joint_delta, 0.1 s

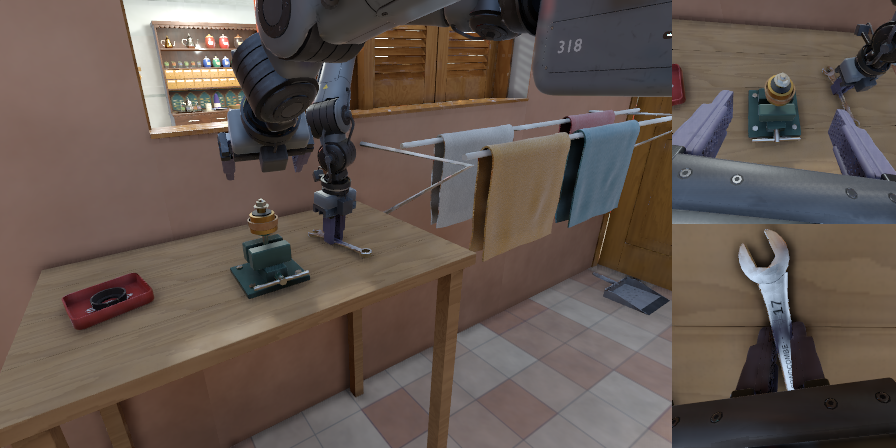R joints -66 116 14 116 -40 -18 25, 308 -451 16, 3 -13 -99, -96 -27 0, 18. L joints 88 3 -101 73 -27 22 -104, 509 -244 258, -9 -81 -57, -99 11 0, 94. Torso joints 451. Base. Camera 639 305 370, -38 -85 -36, -90 42 -4

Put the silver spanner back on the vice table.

R506504491501504502503524 L501500501501499500501501 T498 B500500500
